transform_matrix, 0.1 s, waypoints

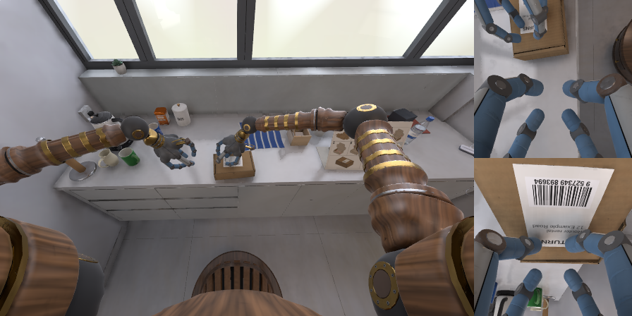R 682 79 99, -2 50 -87, -77 54 33, 52, tips 0 -35 178, 36 0 178, 0 37 179, -37 0 179. L 589 241 212, 23 -38 -90, -75 -66 9, 44, tips 0 32 179, 32 0 179, 0 -32 179, -32 0 179. Base. Head 0 52. Camera 112 2 827, 62 0 -79, 0 -100 0
right matrix: -0.636 -0.772 -0.018 0.682 -0.675 0.544 0.499 0.079 -0.375 0.329 -0.867 0.099; gripper: 0.052; thumb: 0.000 -0.035 0.178; index: 0.036 0.000 0.178; middle: 0.000 0.037 0.179; ring: -0.037 0.000 0.179
left matrix: 0.623 -0.748 0.229 0.589 -0.651 -0.658 -0.377 0.241 0.433 0.086 -0.897 0.212; gripper: 0.044; thumb: 0.000 0.032 0.179; index: 0.032 0.000 0.179; middle: 0.000 -0.032 0.179; ring: -0.032 0.000 0.179
base: 0.000 0.000 0.000
head: -0.001 0.900

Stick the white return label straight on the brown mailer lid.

right matrix: -0.638 -0.769 -0.027 0.681 -0.674 0.542 0.502 0.081 -0.372 0.338 -0.865 0.105; gripper: 0.058; thumb: 0.000 -0.041 0.180; index: 0.038 -0.001 0.179; middle: 0.000 0.036 0.179; ring: -0.036 0.000 0.179
left matrix: 0.621 -0.748 0.235 0.588 -0.653 -0.660 -0.372 0.240 0.433 0.078 -0.898 0.213; index: 0.031 0.000 0.178; middle: 0.000 -0.031 0.178
